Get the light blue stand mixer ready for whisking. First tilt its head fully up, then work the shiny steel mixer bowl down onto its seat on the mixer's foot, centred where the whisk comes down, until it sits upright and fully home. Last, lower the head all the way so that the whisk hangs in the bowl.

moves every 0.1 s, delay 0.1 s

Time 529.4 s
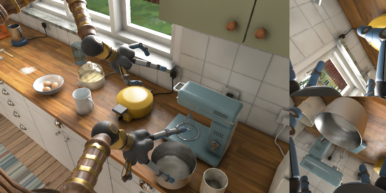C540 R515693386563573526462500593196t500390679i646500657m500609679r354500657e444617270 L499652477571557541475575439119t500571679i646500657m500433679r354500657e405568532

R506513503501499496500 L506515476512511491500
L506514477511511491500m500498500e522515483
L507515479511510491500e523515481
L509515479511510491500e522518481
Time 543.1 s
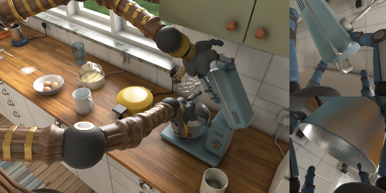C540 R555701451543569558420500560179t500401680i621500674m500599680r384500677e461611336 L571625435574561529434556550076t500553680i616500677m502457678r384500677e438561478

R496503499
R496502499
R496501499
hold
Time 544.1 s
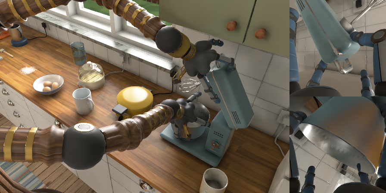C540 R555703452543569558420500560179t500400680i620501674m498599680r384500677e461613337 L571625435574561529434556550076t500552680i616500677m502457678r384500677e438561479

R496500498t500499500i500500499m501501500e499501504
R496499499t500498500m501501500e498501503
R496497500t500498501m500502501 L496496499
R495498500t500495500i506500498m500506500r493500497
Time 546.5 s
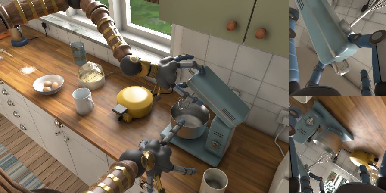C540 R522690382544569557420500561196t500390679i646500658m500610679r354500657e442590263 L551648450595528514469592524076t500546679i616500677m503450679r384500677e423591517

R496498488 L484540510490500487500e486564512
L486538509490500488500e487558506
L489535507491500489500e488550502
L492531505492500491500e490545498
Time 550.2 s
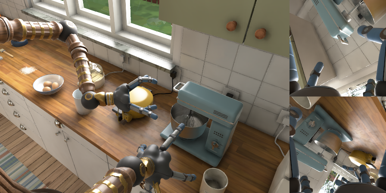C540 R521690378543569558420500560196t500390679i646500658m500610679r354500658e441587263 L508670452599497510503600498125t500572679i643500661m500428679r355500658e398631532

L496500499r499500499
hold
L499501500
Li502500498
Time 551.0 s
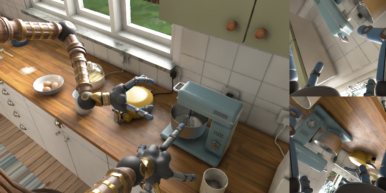C540 R521690378543569557420500560196t500390679i646500658m500610679r354500658e441587263 L507669452599497510503600498125t500572679i644500659m500428679r354500657e398632532

hold
hold
hold
hold
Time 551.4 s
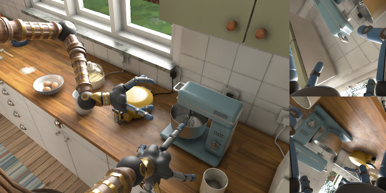C540 R521690378543570558420500560196t500390679i646500658m500610679r354500658e441587263 L507669452599497510503600498125t500572679i644500659m500428679r354500657e398632532

done
